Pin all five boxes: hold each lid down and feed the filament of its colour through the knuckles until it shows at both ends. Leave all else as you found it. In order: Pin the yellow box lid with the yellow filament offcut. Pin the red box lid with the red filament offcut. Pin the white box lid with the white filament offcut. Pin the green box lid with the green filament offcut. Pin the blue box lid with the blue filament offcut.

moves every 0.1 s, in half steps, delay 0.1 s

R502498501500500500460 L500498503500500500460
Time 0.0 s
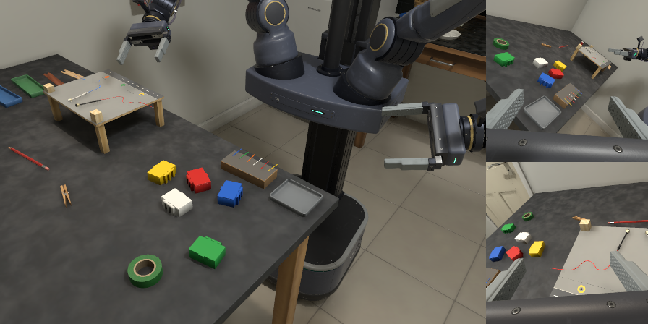C536 R425602504484541410405519526110e474511567 L566599410405522523512459590110e626527448

R502498501500500500460 L482504506496502499460
R500498503500500500460 L451516512493506496460
R500500503 L425524516489510494500
R499500502500500500460 L409528519488512495460
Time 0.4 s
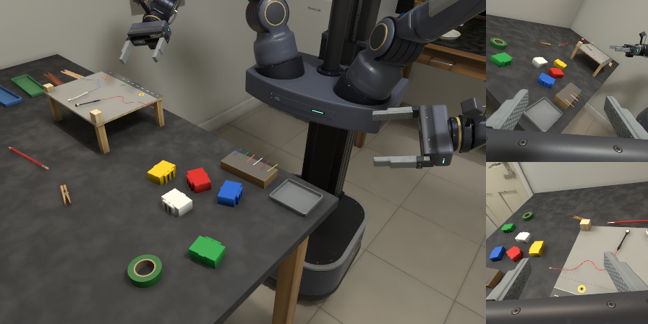C536 R425602504484542411405519526087e474510567 L560601411406525525514462591092e625527447

R502500501500500500460 L407530519487512494460
R502498501500500500460 L405532520487510494460
R502498501500500500460 L430522515491506495460
R500498503500500500460e498504519 L467510509496504499460
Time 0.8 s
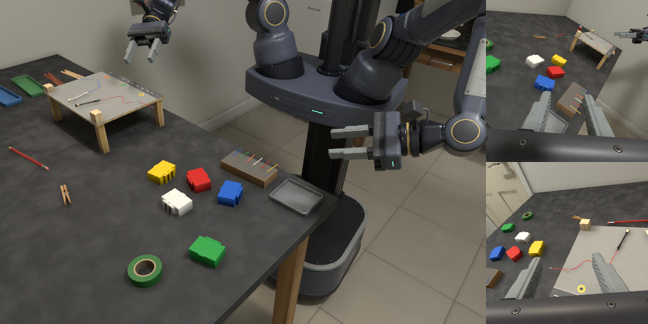C536 R425602504484542411405519526057e474510567 L540608415410531530521469593034e617529442

R502498501500500500460e496506530 L495500503498500499500
Re496506530 L503498503
Re497506526
Re497508526
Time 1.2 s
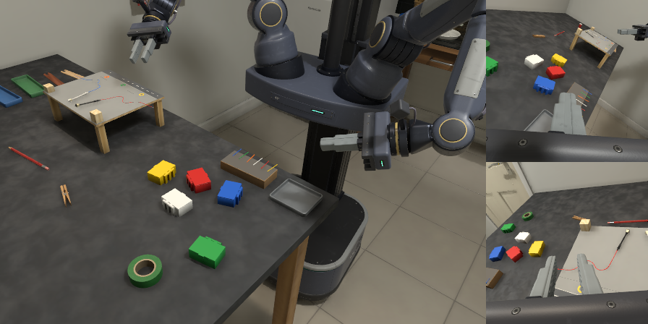C536 R425602504484542411405519526019e474511572 L538608415410532530521470593000e616529441

Re497508526
Re497508526
Re497510529
Re497510529
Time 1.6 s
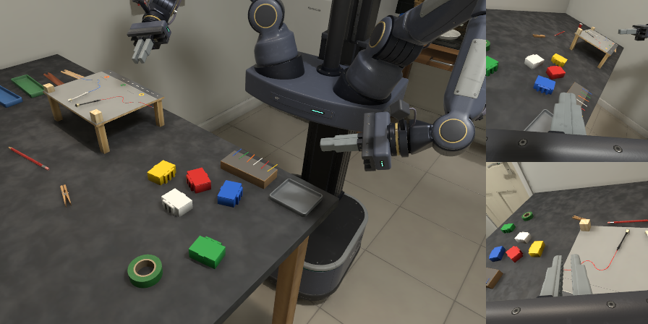C536 R425602504484542411405519526010e473512577 L538608415410532530521470593000e616529441

Re496512530
Re496512530
Re496514533
Re496516536
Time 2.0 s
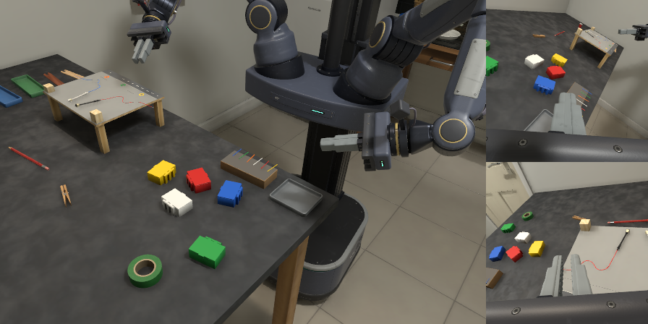C536 R425602504484542411405519526010e473514584 L538608415410532530521470593000e616529441

Re495518537
Re495522540
Re496526543
Re495530547
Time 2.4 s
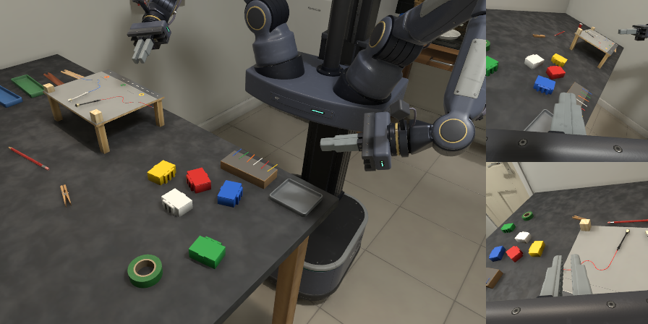C536 R425602504484542411405519526010e472518591 L538608415410532530521470593000e616529441

Re493532549
Re493536549
Re493540549
Re495542547
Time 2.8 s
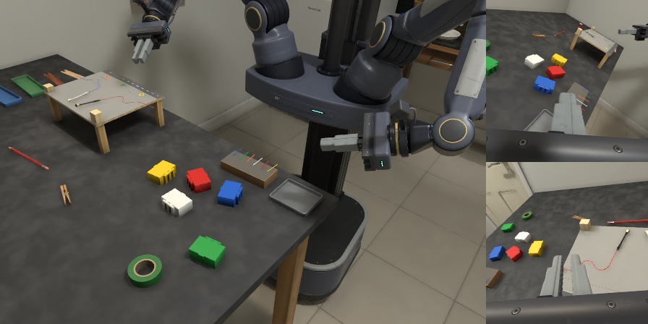C536 R425602504484542411405519526010e471524601 L538608415410532530521470593000e616529441

Re494542545
Re494540539
Re495540535
Re495538532
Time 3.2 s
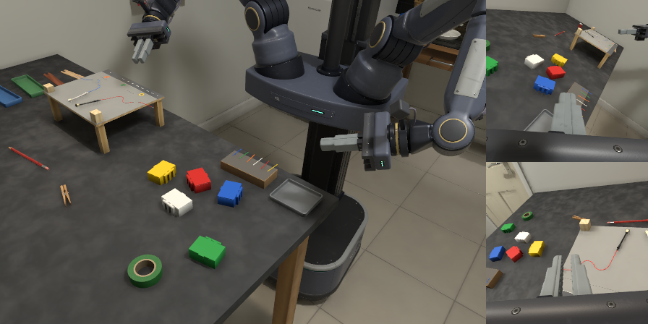C536 R425602504484542411405519526010e470533610 L538608415410532530521470593000e616529441

R509494486500502500500 L481506505497504500500
R524486458502506501500 L444518511493508496500
R543484429506508502500 L414530517488510495500
R558488418507510501500 L404530519487510494500
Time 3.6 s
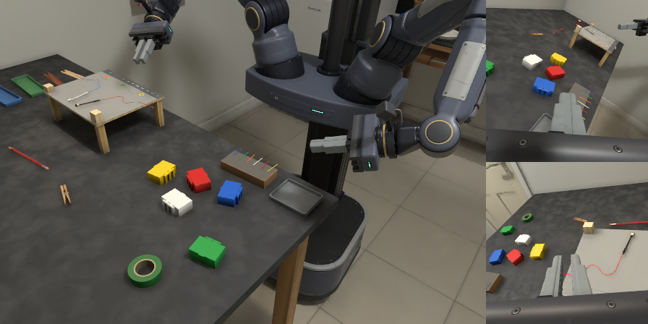C536 R428601499481542411406518529010e468538613 L531611416412534532524473593000e613531440

R571498421507510501500 L405530520487510494500
R577510432506510502500e432544460 L408530520487510494500
R584520439506510502500e423552442 L408530520488510495500
R590526442506510502500e415556417 L404532519488510495500
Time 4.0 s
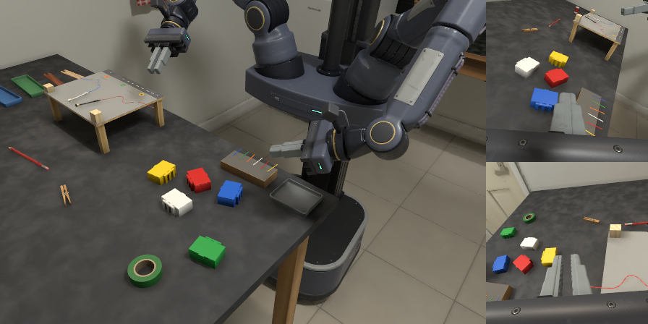C536 R442601483475547415408516536010e458542606 L511617420416540536530480593000e602535435

R589532446506510502500e416554392 L405530518487510494500
R588534450507510504500e423548364 L407528519487510494500
R590534450509512502500 L407530519487510494500
R590534450507512501500 L408530520488510495500
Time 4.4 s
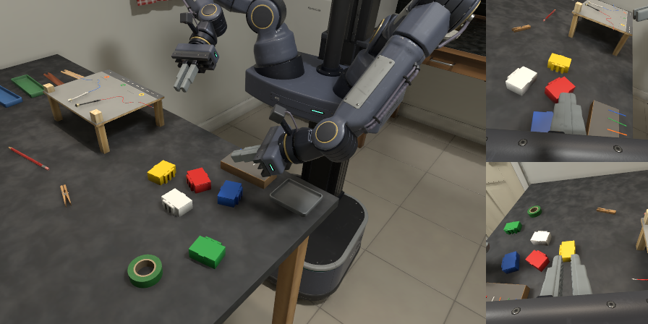C536 R460608471468550419411513543010e440554585 L491624424420547538537487592000e587541432

R592536451506510502500 L407530519488510495500
R591538453507510504500 L407530519487510494500
R592536454507510504500 L407530519487510494500
R592538454507510501500e550552321 L405530520487510494500
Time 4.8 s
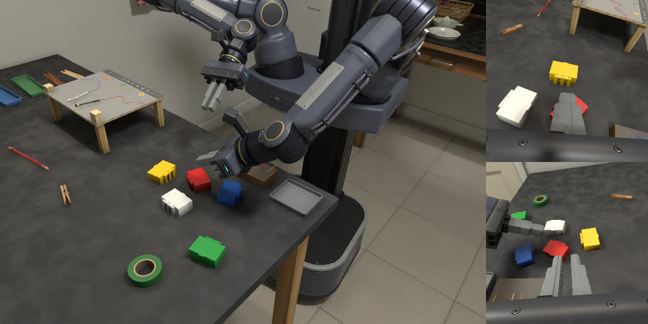C536 R478616461462553424414509550010e435562547 L472631428425553540543493590000e570547433

R594540456507510501500e567554335 L412528518488510495500
R592542461506510502500e576550355 L429524517488510495500
R593544466506510502500e589544371 L454514511490508497500
R594552474507510501500e604518384 L478506505
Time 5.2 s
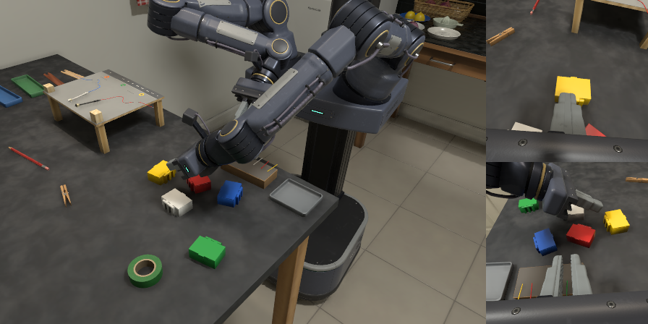C536 R497625452456556430418506557010e447572513 L455637432431559541550499586000e553556439

R591556481507510501500e615488398
R590558489506510502500e621476410
R581558497506508502500e618480429
R566550502507508501500e605482449
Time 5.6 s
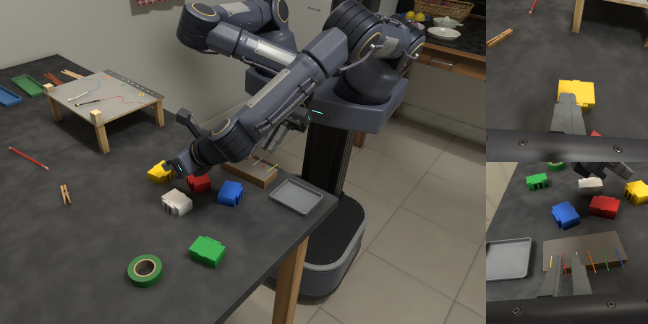C536 R515637448450558436422502563010e470573490 L453637432431560541551500586000e550558440

R546534504507508501500e575484469
R522514502e534492487 L500498503
R506504502e507500498
hold
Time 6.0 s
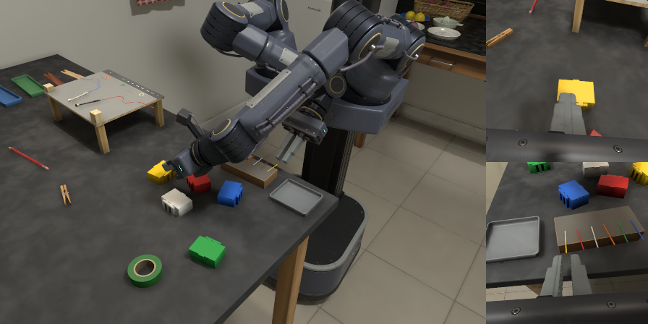C536 R523643448447560440425499566010e486570483 L453637432431560541551500586000e550558440

hold
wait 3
R500498503
R500496503 L502496501
hold
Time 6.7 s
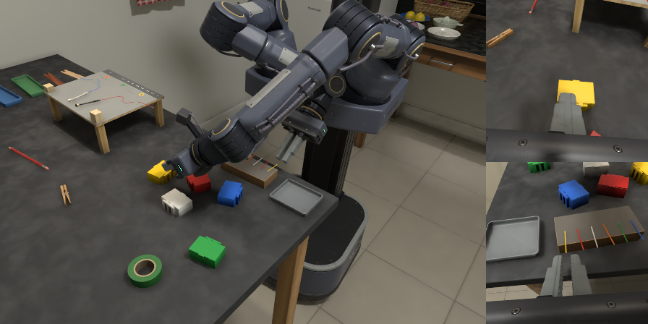C536 R523643448447560440425500566010e486570483 L453637432431560541551500586000e550558440

hold
hold
R498506499
R497512497 L500498503
R492514494
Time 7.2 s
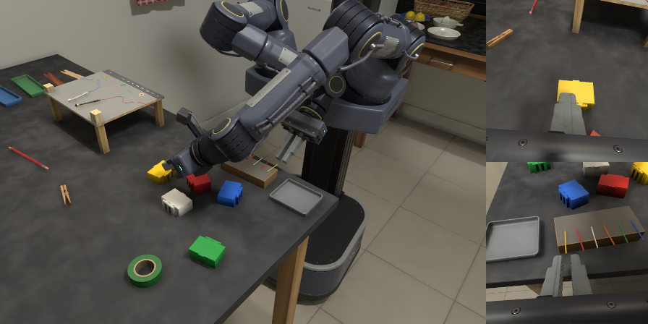C536 R523643448447560440425500566010e486570483 L453637432431560541551500586000e550557440

R492510491
R492506491498502499500
R495502493
R497500497
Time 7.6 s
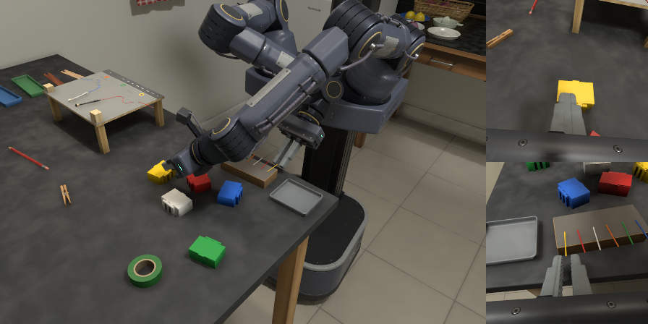C536 R521646446447560440425500567010e485571483 L453637432431560541551500586000e550557440

hold
hold
R500498503500500500490
hold
hold
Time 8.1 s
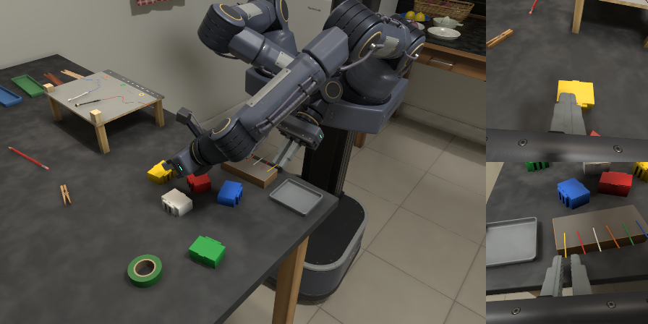C536 R521646446447561440425500567010e484571483 L453637432431560541551500586000e550557440

R500498500
hold
hold
hold
R503496503509500492500
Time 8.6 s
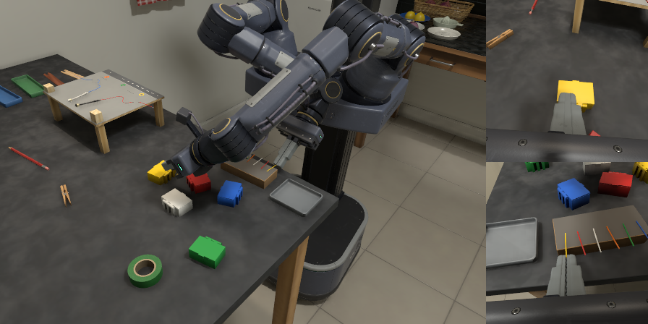C536 R521646446447561440425500567000e484571483 L453637432431560541551500586000e550557440

R503496503517498486500
R500496503513498487500
hold
hold
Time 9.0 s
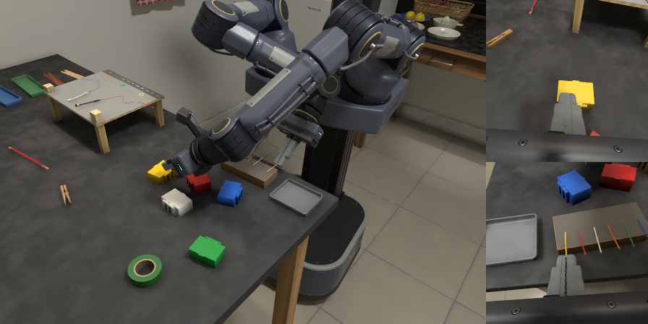C536 R521645446452568445425500566000e480570485 L453637432431560541551500586000e550557440

hold
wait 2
R500502503502502501500
hold
hold
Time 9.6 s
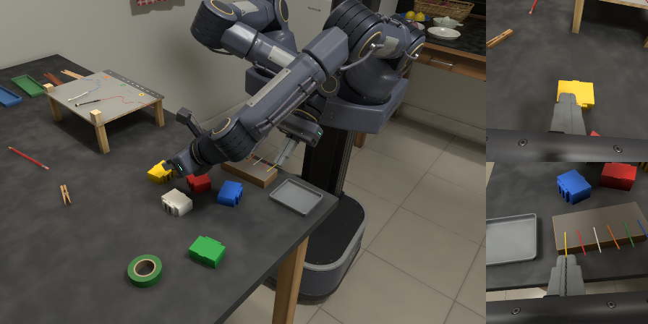C536 R521645446452569445425500566000e480570485 L453637432431560541551500586000e550557440

hold
R497476503 L495504506495500491500
R487456503500498500500 L487508510488500483500
R458448507498496499500 L480510515487500479500
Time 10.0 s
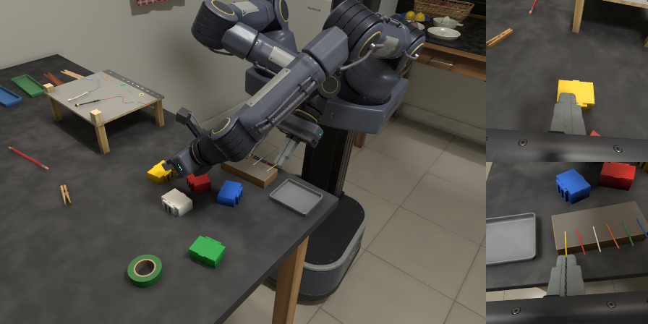C536 R521644446451569446425500567000e480569485 L453637432432562540551500586000e549557441

R427458513500492500500 L483512512488498480500
R408474517500490500500 L485516511493498486500
R401488517500490500500 L488516511497500495500
R398498517500490500500e412480588 L495518506
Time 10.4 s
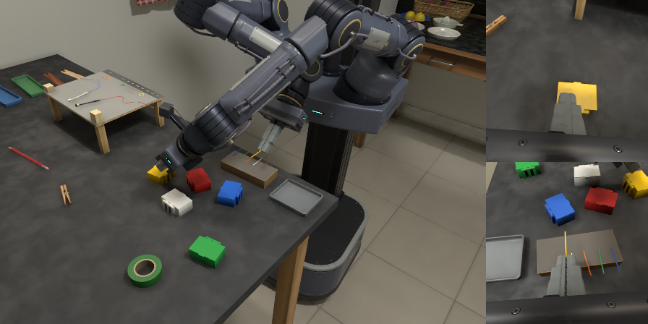C536 R508636448454569443422500563000e467560495 L449640434441573535550500587000e542556448

R398500517500490500500e417484595 L497516503
R398500517499490502500 L502510501
R401502517499490502500
R402510515500490500500
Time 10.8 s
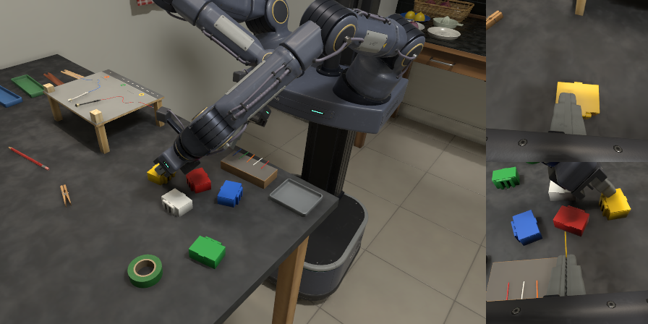C536 R487636451458569440418500557000e450556515 L448643435441573534550500586000e540558449

R406522513500490500500
R421538505500490500500
R440550497499490502500
R465542489
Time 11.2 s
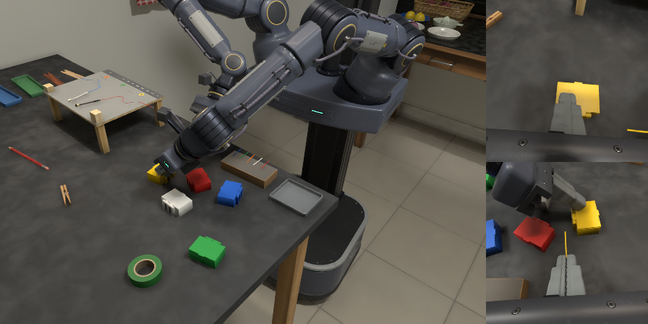C536 R468640454463569437414500551000e441555532 L448643435441573534550500586000e540558449

R481526485
R493510486
hold
hold
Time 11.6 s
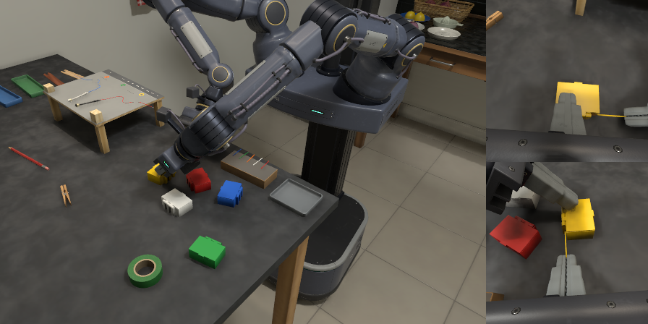C536 R462647451464568436413500549000e439560533 L448643435441573534550500586000e540558449

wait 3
R503496500
hold
R503496500
hold
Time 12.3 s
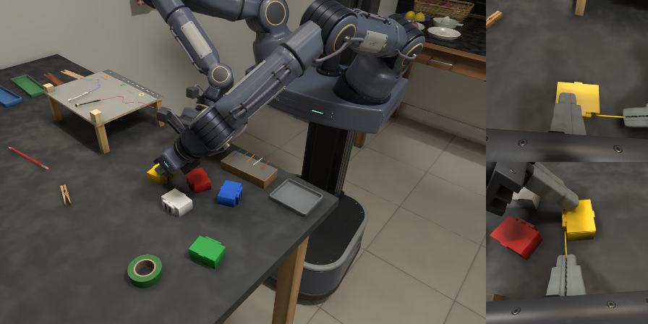C536 R462647451464568436413500549000e439560533 L448643435441573534550500586000e540558449

R503498500
hold
R500498497
R498498493
R496498492
R498500493
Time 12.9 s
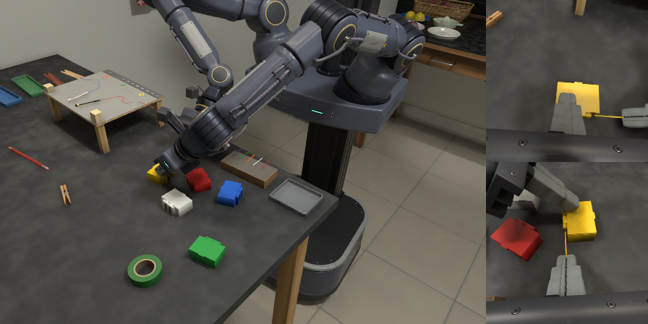C536 R462646450464568436413500549000e440559532 L448643435441573534550500586000e540558449

R497500495
R498498493
hold
R501498498
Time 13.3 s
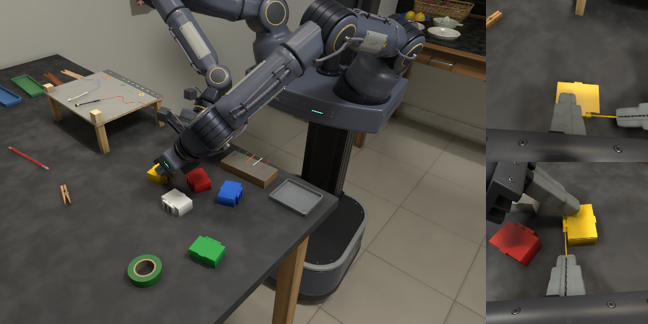C536 R461647448464568436413500549000e440560532 L448643435441573534550500586000e540558449

hold
hold
R498498496
R496498492501502498500
R495498491
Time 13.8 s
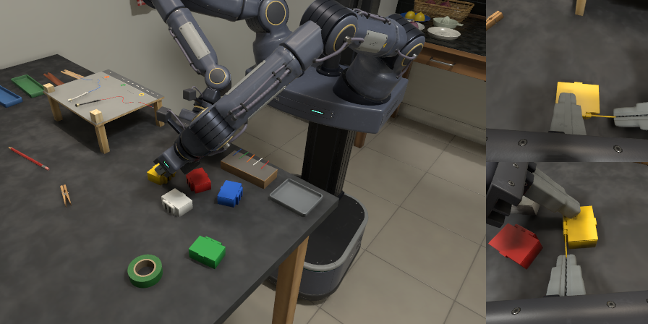C536 R460647448464568436413500549000e440560532 L448643435441573534550500586000e540558449

R495498491
R495498491
R496498489
R496498489
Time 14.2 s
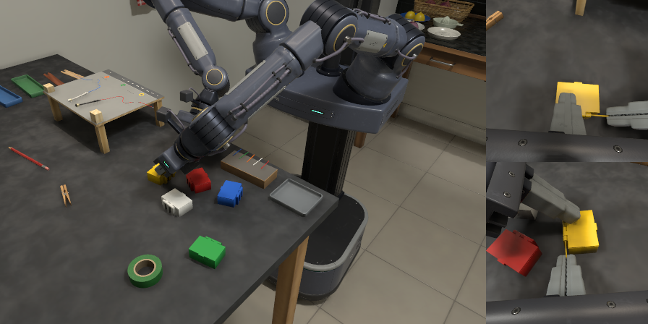C536 R459647445464569437413500550000e440559531 L448643435441573534550500586000e540558449

R495498491
hold
hold
L503502503
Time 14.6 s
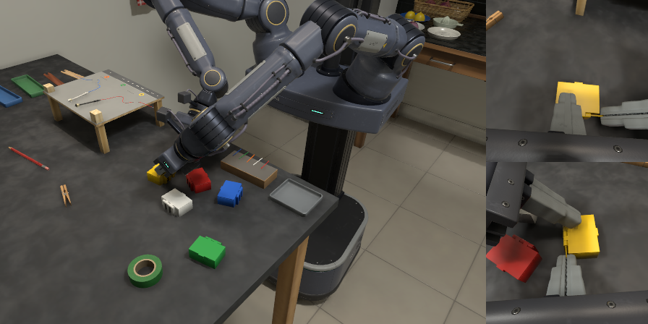C536 R458647444464569437413500549000e440559530 L448643435441573534550500586000e540558449

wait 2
R500498500499500502540
R502498501499500502540
R502498501500500500540
R503498500500500500540
R503498500500500500540
